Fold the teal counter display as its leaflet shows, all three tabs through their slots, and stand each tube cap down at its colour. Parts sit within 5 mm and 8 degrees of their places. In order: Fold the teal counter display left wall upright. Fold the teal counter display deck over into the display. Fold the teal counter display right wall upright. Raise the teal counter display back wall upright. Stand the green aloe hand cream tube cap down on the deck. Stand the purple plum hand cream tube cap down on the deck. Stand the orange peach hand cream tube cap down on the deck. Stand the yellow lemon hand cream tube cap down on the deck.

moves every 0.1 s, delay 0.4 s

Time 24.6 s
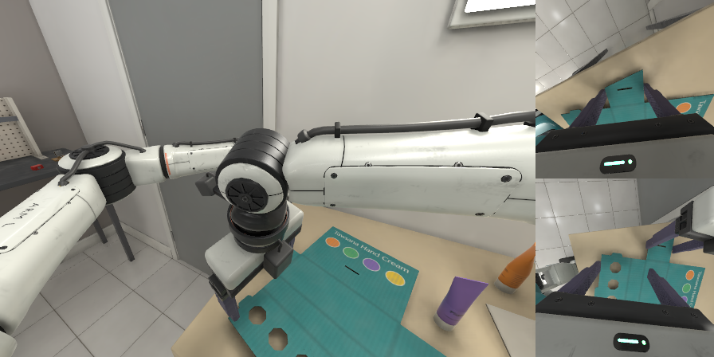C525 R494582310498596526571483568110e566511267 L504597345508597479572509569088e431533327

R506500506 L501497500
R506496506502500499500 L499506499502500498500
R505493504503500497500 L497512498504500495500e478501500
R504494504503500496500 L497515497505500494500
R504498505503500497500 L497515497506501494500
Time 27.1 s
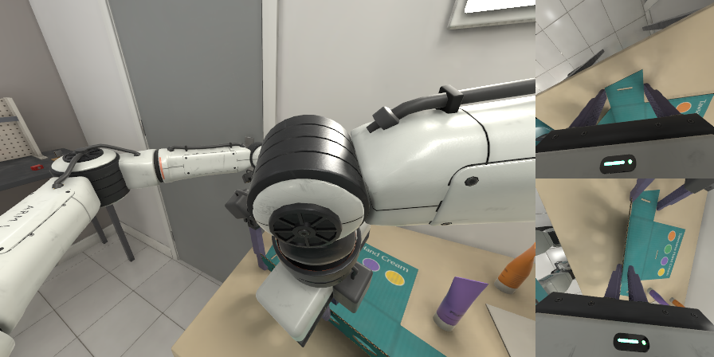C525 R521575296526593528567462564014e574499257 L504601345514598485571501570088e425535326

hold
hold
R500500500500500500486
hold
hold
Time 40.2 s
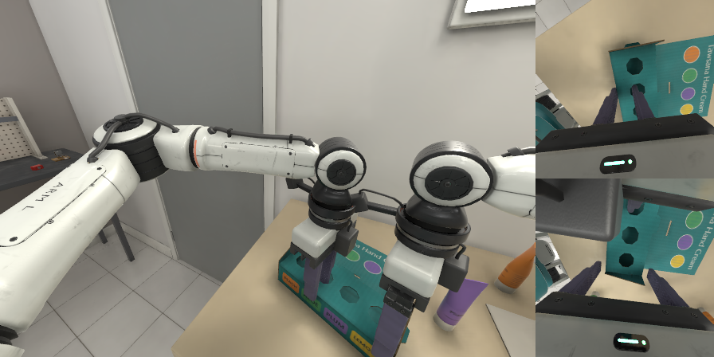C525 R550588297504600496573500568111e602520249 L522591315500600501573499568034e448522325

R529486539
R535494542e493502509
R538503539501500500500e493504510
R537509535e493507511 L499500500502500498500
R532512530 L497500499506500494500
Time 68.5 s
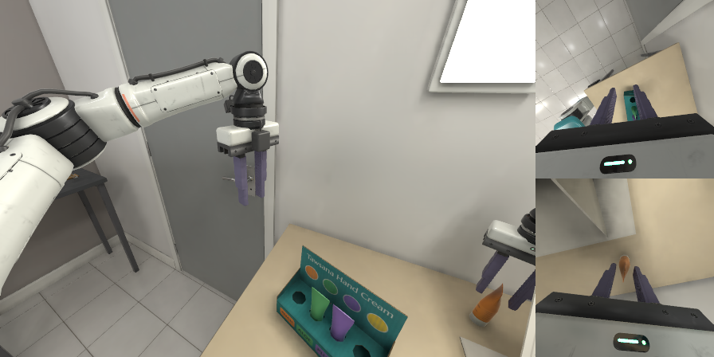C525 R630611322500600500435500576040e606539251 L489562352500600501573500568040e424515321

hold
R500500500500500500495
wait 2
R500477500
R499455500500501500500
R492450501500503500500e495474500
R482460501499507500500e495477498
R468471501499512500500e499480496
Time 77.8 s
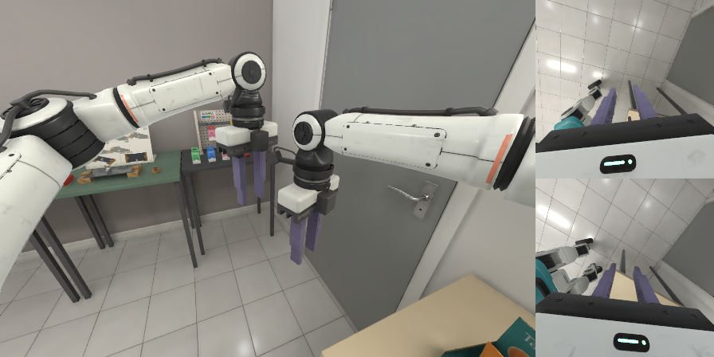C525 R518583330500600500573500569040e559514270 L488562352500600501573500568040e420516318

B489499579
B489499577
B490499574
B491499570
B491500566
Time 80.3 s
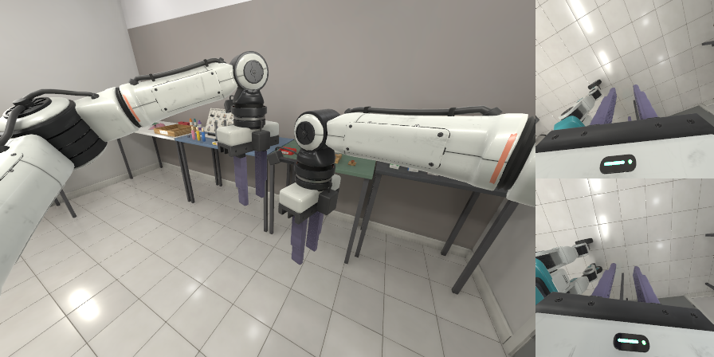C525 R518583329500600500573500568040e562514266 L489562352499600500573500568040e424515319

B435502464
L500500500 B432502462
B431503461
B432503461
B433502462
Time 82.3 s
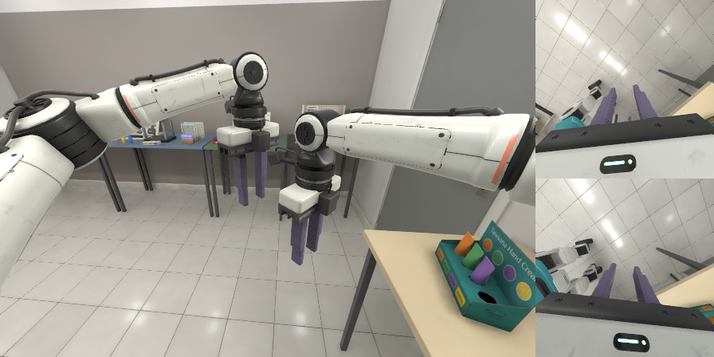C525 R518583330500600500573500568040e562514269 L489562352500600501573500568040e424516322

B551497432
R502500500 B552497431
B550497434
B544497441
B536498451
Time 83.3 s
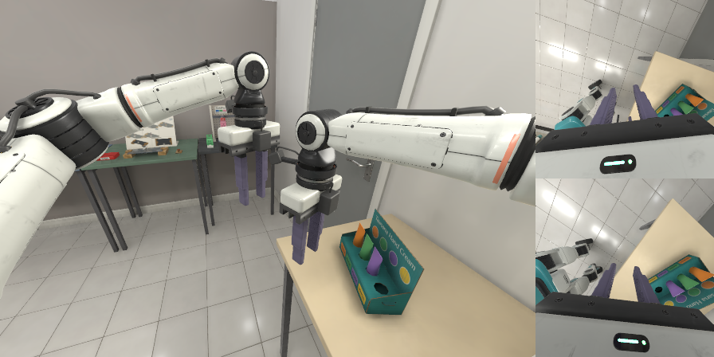C526 R519583329499600500573501568040e563514268 L489562352499600500574501568040e426515323

hold
hold
hold
hold
hold
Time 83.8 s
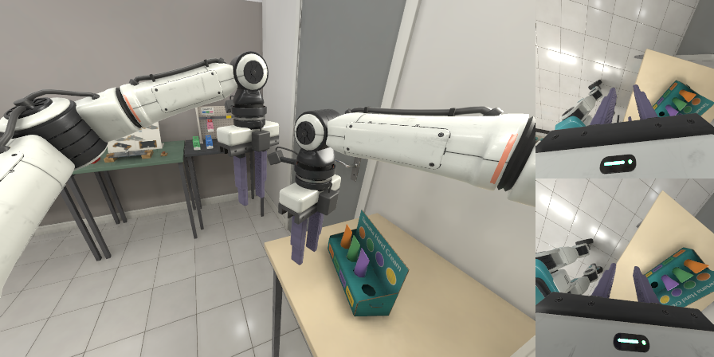C525 R518583329500600500573500568040e562514269 L489562352500600500573500568040e424516321

hold
R523500498
R546499496500499500500
R556499495e541496486
R555500494e537496484
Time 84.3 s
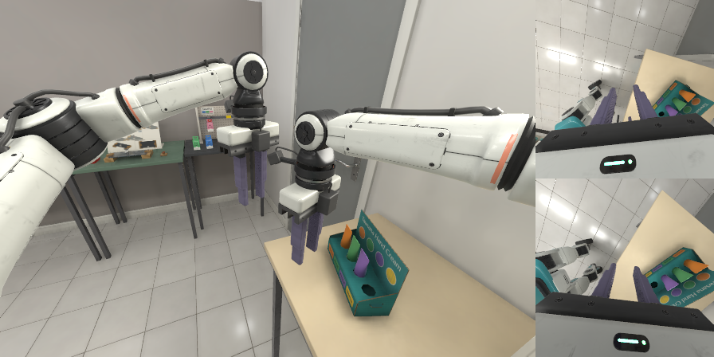C525 R518583329500600500573500568040e562514269 L489562352499600500573500568040e424516321

R553499494e534499484
R553499495500499499500e532501484
R554499495e529502484
R555500494499499500500e527503483
R554500494e524504484
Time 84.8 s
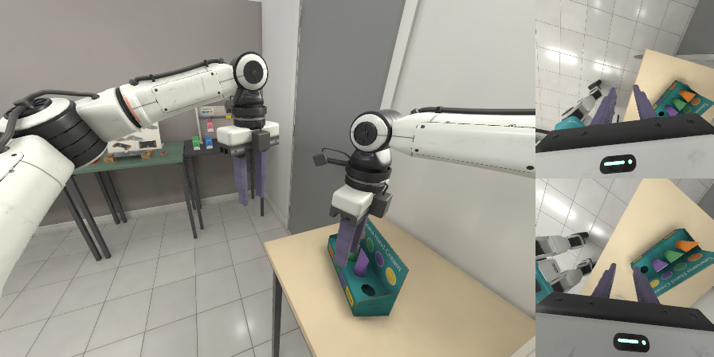C525 R543583327499600500573500569040e579512263 L489562352500600500573500568040e424515321

R553499495e522504484
R554499495500499499500e520505485
R554499495e517505487
R553500495e514505488
R553500495e512506490
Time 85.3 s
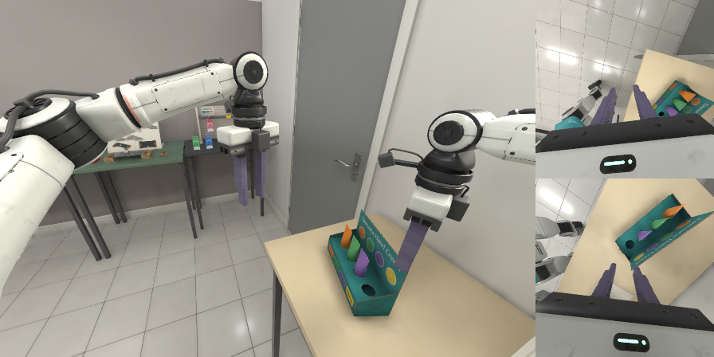C525 R573582324499600500572501570040e595514253 L489562352500600500573500568040e424516321

R554499495500499499500e510507493
R554499495e508507495
R551500491500499500500e507505494
R548501487e509507490
R542500480e513504485
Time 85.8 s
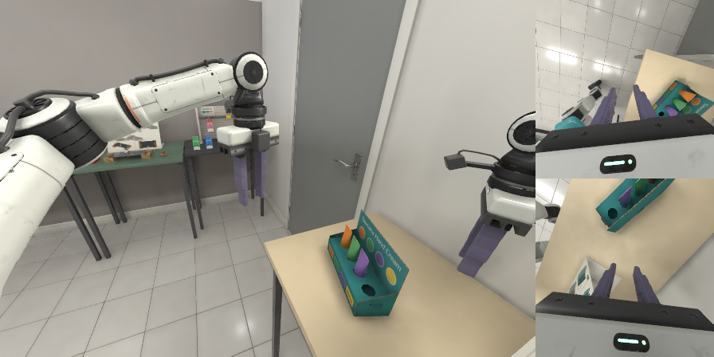C525 R605582320500600500571500571040e605518245 L489562352500600500573500568040e424516321

R538501473500499499500
R533501465
R527503459
R524504454
R523504452500499500500e518501454
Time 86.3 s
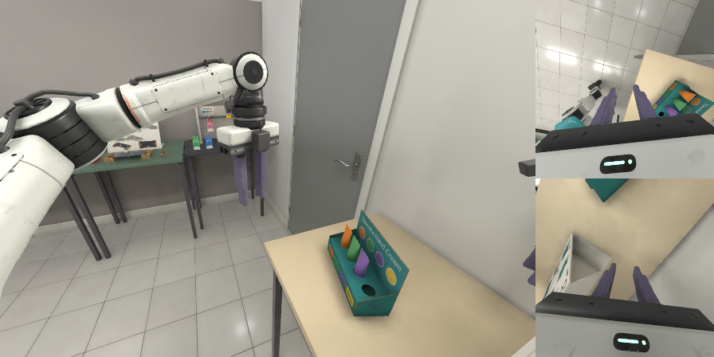C525 R630582311500600500569500572040e611520238 L489562352500600500573500568040e424516321

R522504451e514502455
R522503451
R523503451499499500500
R522504451
R522504451
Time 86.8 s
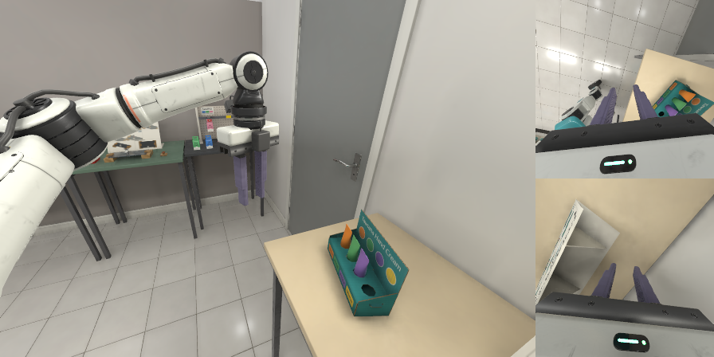C525 R644584286500600501568500573040e622521213 L489562352500600500573500568040e424516321

R522504451
R522504451499499500500
R522503451
R523503451
R523504452500499500500
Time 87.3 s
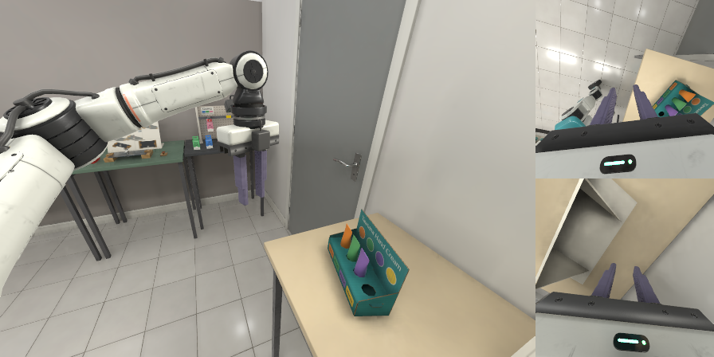C525 R656586259500600500568500574040e625529190 L489562352500600500573500568040e424515321

R523505452
R523505452
R523506454
R524507455499499499500
R528511456
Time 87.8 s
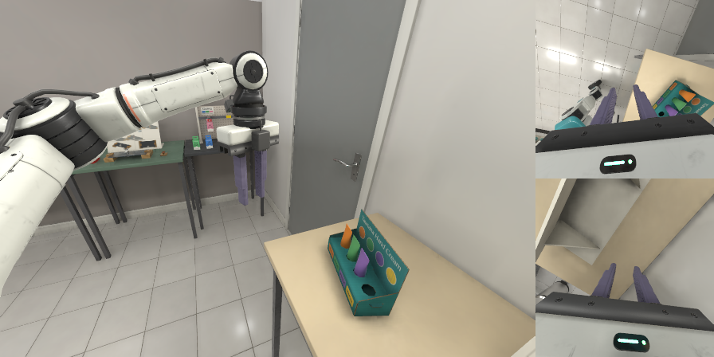C525 R667588234500600501566500575040e624536176 L489562352500600500573500568040e424515321

R530514456499499500500
R531516457
R529515462
R519509477
R507503492
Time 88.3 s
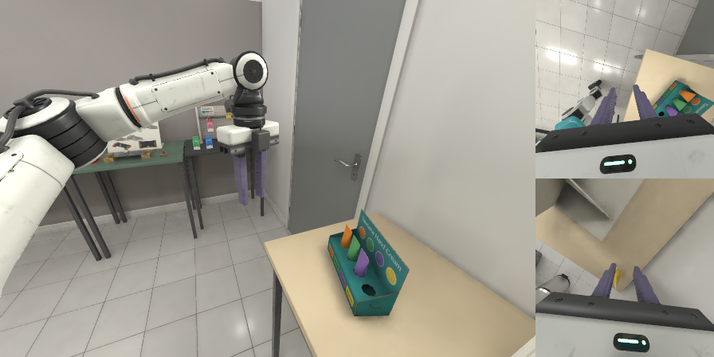C525 R681592209500600501565500576040e621543167 L489562352500600500573500568040e424515321

hold
hold
hold
hold
R500513502
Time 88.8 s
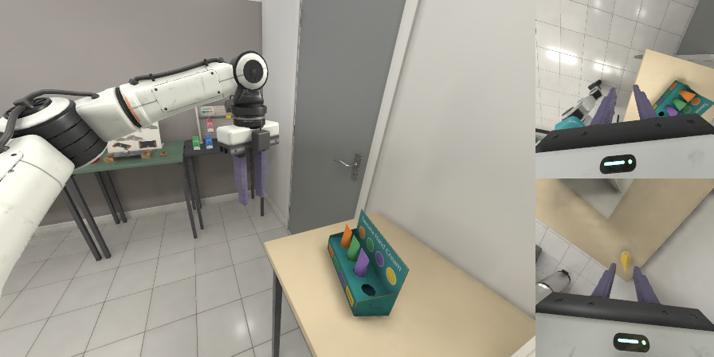C525 R690598195499600500565500576040e621542169 L489562352500600500573500568040e424515321

R499525502
R499530502
R498527502
R499516501
R500505500
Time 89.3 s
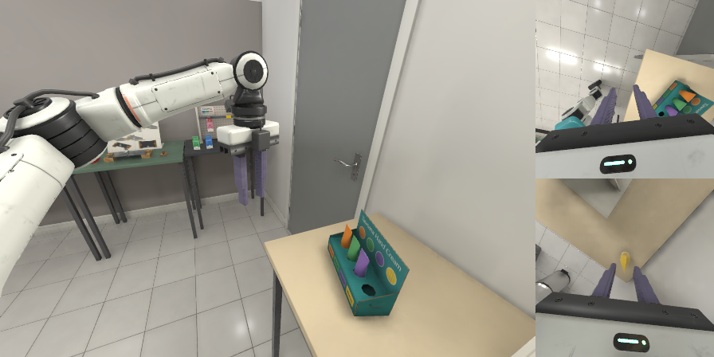C525 R690603196500600500565500576040e621543168 L489562352499600500573500568040e424515321

hold
R500500500500500500473
hold
hold
hold
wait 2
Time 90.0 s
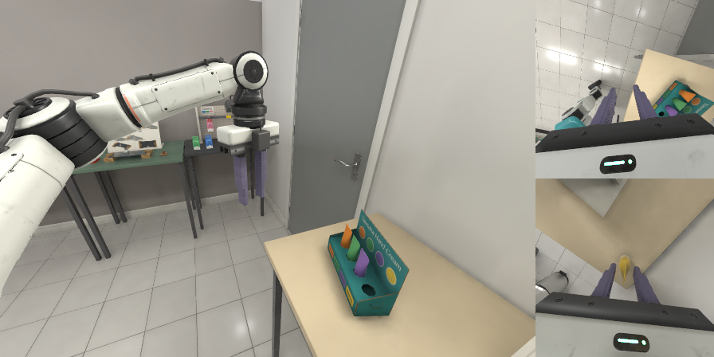C525 R690611196500600500565500576040e621544167 L489562352499600500573500568040e424515321

hold
hold
R497481505500502500495
R493463511500504500500
R485462522500505500500
R478471534500505500500
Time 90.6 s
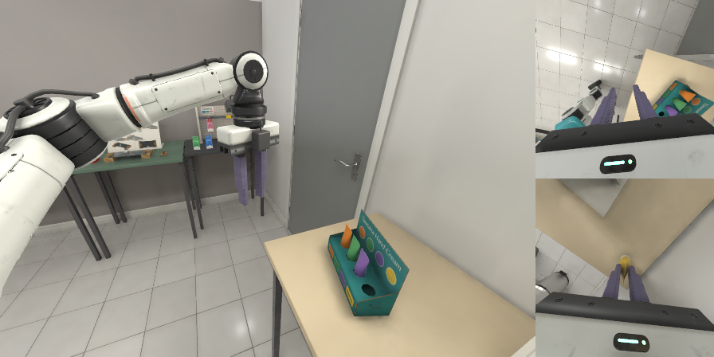C525 R690611196500600500565501576018e621544167 L489562352499600500573500568040e424515321

R475478540500505500500
R474481542500505501500
R475484543500506501500
R476488544500506501500
R478492545501505501500
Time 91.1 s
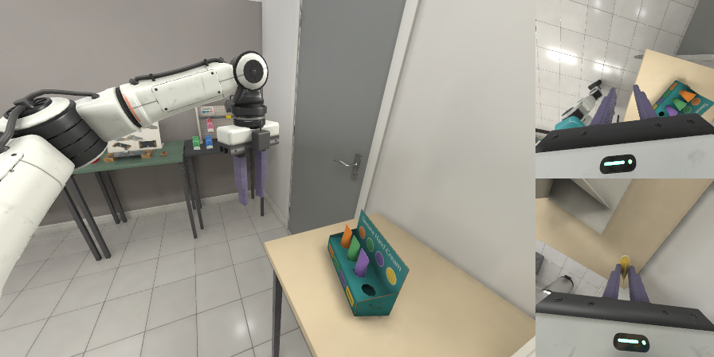C525 R682595208501600500571500571018e621543167 L489562352499600500573500568040e424515321

R478494546501505500500
R478496547501505500500e505486523
R478497547500505500500e504483526
R479497548501505500500
R479497548501505500500
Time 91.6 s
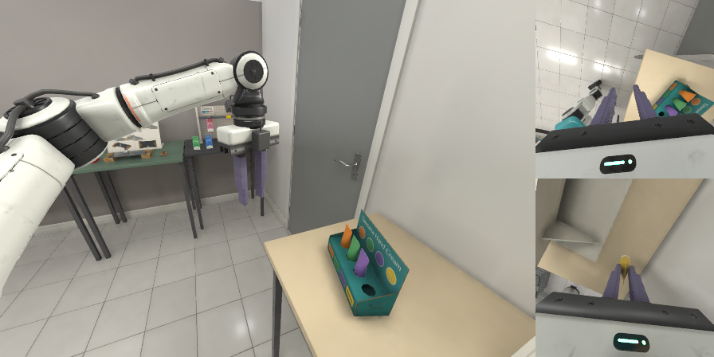C525 R668588235500600500579500562018e624538177 L489562352499600500573500568040e424515321

R479497547500505501500
R479497548500505500500
R479497548501505500500
R479497547501505500500
R479497547501505500500e493491540
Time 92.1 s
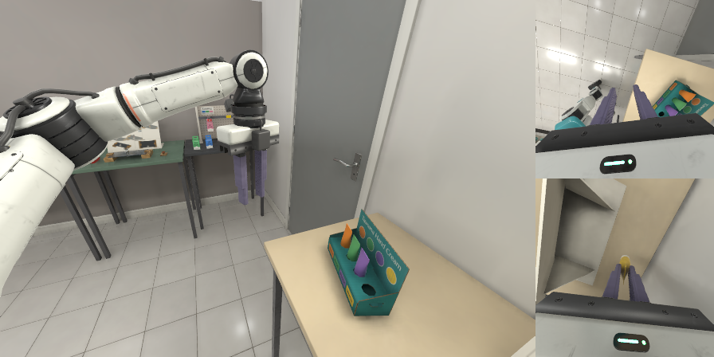C525 R657586261500600499584500554018e626530194 L489562352499600500573500568040e424515321

R478498548500506500500e489491542
R478498548500506500500e486493544
R478497547501505499500e484495543
R477497544501505499500e482497540
R474497539501505500500e482499536
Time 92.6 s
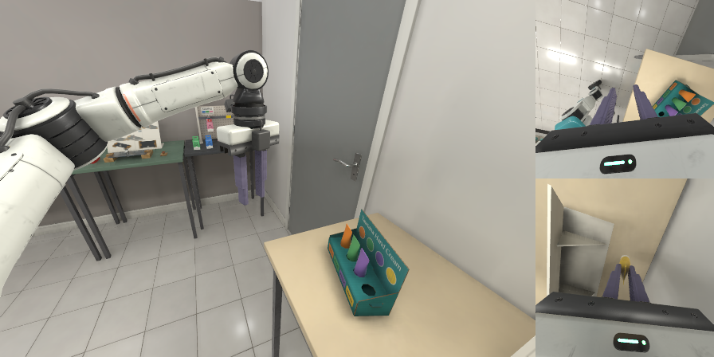C525 R645585288500600499589501545018e622525217 L489562352499600500574500568040e424515321

R469498531501505500500e485497526
R465498523501505500500
R459499514500505500500
R454500507500505500500
R451500501500505500500
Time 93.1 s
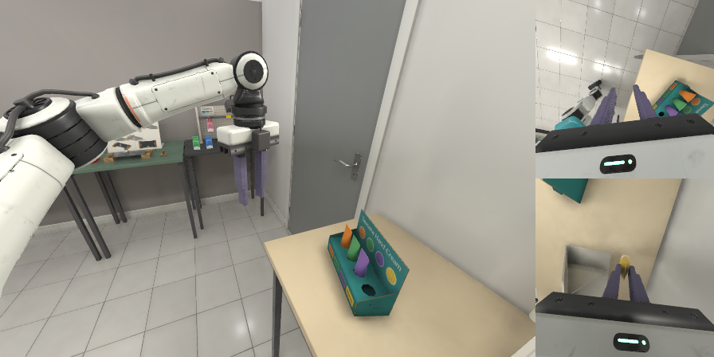C525 R631584310500600500594500535018e613523238 L489562352499600500573500568040e424515321

R449499497500505501500e498490498
R448500496500505501500
R448500496500505501500
R447501496500505501500
R448501496500506501500
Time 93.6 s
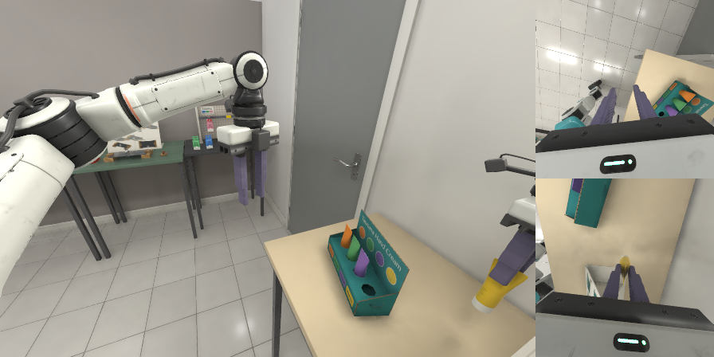C525 R606583314501600500597499526018e611520239 L489562352499600500573500568040e424515321

R450500498500506501500e487492512
R454500502499505501500e483491516
R463501513499505501500
R473503525500506501500
R484504537500507500500
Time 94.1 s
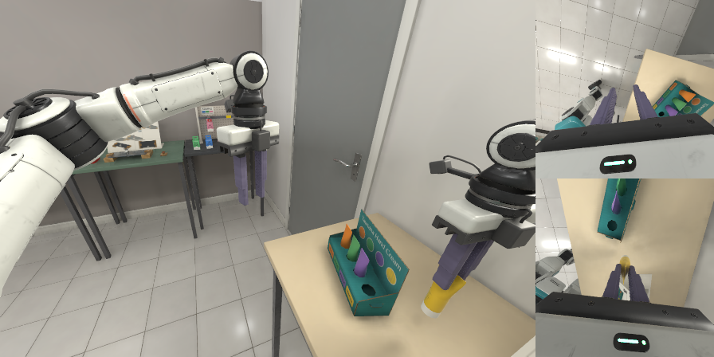C525 R577584312500600500599499516018e607517243 L489562352499600500573500568040e424515321

R493506544501507500500
R498519537501505500500
R500530525501503499500
R501522512
Re499500500
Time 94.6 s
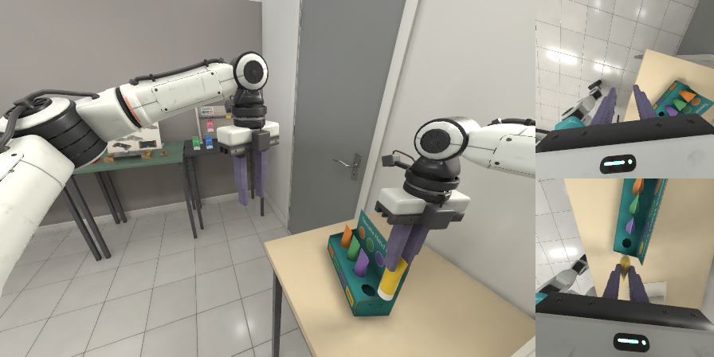C525 R564586327500600499600501504018e592519258 L489562352499600500573500568040e424516321

R501500500501500500500
hold
hold
R500505500
R500509500
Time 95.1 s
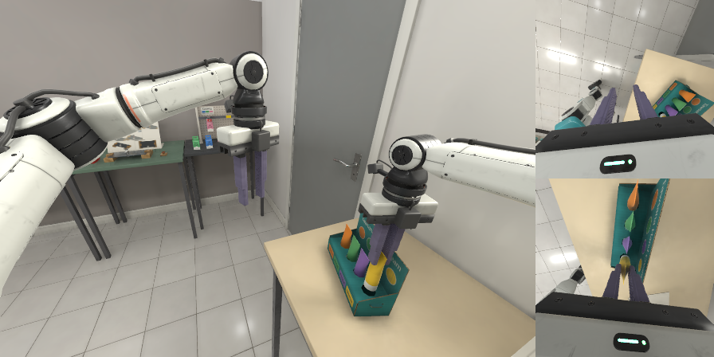C525 R564594334500600500600500501018e587524263 L489562352499600500573500568040e424516321

R500511500
R500510499
R500506499
R500502500
hold
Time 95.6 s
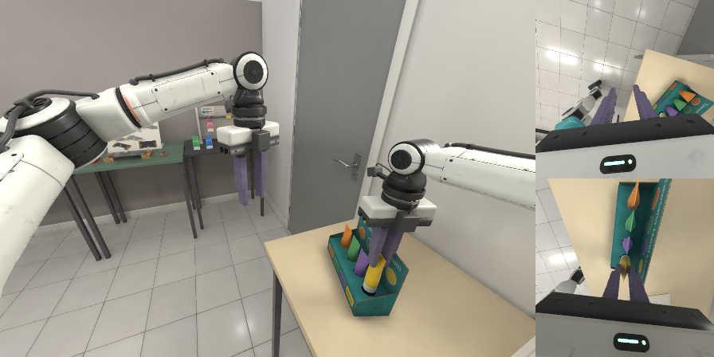C525 R564597334500600500600500501018e588525263 L489562352499600500573500568040e424516321

hold
R500518500
R500535500
R500530500
R500513500500500500514
R500503500
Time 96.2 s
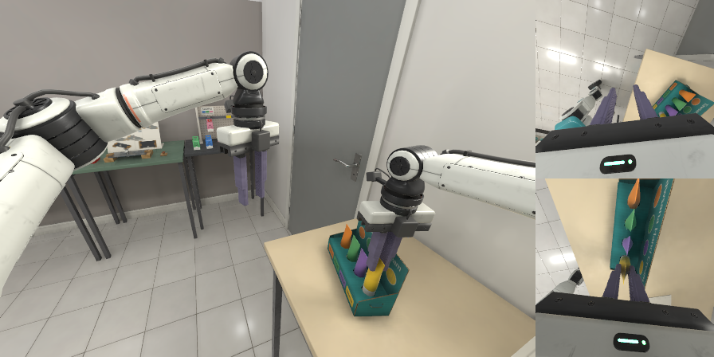C525 R564599334500600500600500501018e588526263 L489562352499600500573500568040e424516321

R500501500
hold
hold
hold
hold
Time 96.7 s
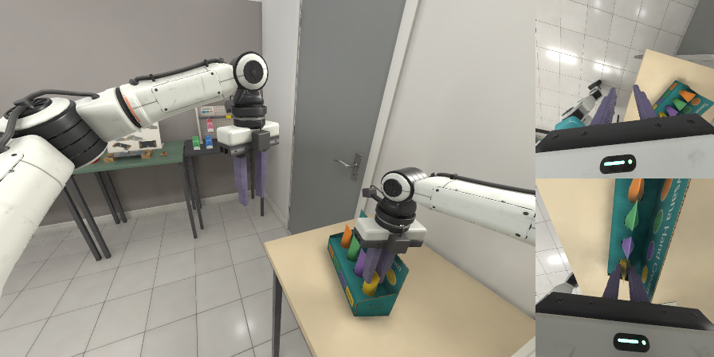C525 R564610334500600500600500501018e589532264 L489562352499600500573500568040e424516321

hold
R500496500500500500503e499494499
R500477500e499486497
R500456500500500500507e498479496
R500446500e495475496
R502447500500500500503e494476496
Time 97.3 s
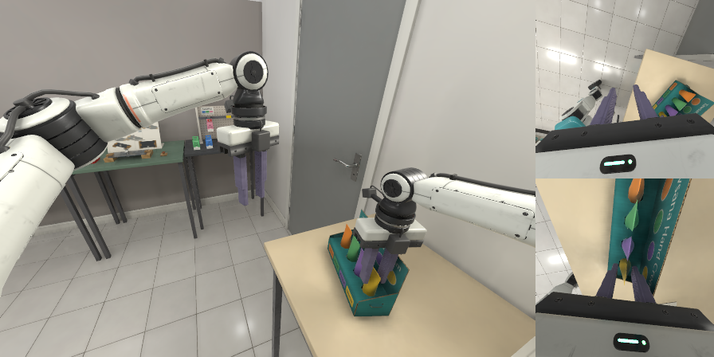C525 R564610334500600500600500501032e588531264 L489562352499600500573500568040e424516321

R512456499e498481495
R524466499
R538477498
R544486498
R530494498
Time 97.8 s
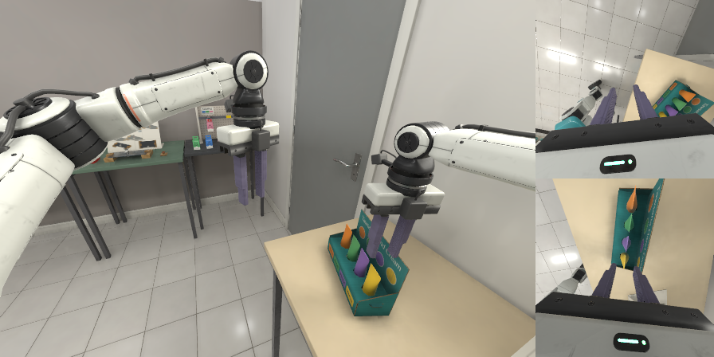C525 R566584334500600500600500501040e587519262 L489562352500600500574500568040e424515321

R510499499
hold
hold
hold
hold
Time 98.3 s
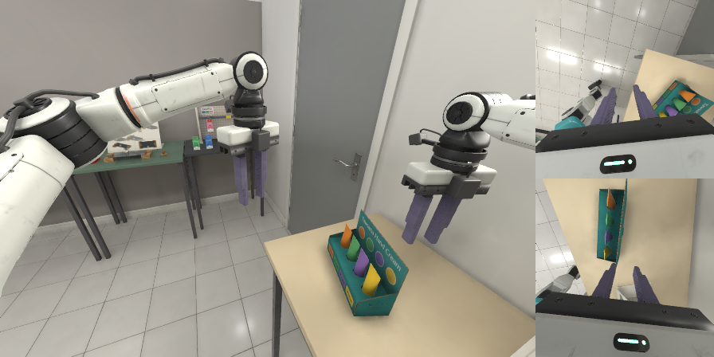C525 R582577333500600500600500501040e590518259 L489562352499600500573500568040e424516321

hold
hold
hold
hold
hold
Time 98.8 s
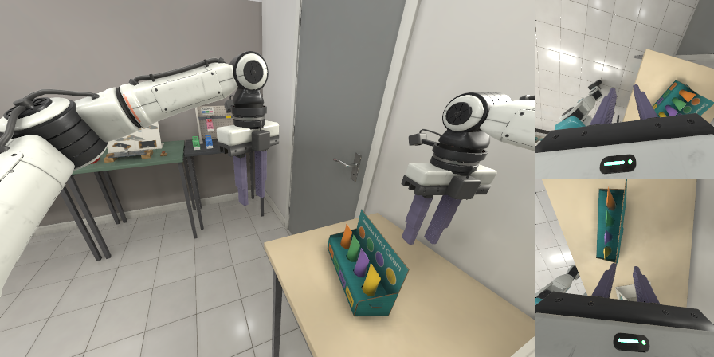C525 R582577333500600500600500501040e590518259 L489562352499600500573500568040e424516321

hold
hold
hold
hold
hold
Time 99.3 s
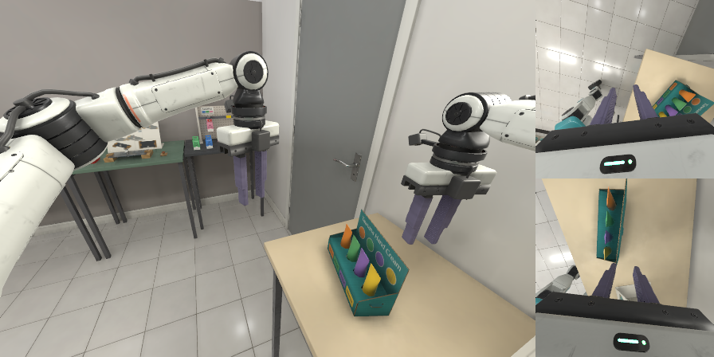C525 R582577333500600500600500501040e590518259 L489562352499600500573500568040e424515321

done
